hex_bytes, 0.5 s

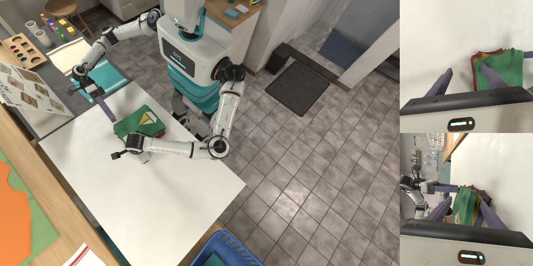R -375 870 493, 59 44 -68, -28 90 33, 88. L -231 910 328, -17 97 19, -63 -26 73, 88. Base. Camera 980, 6 90 44, 100 -7 0

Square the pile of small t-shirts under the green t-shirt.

8037E189C8047FE8005F58008868707F67FB80462B800800800
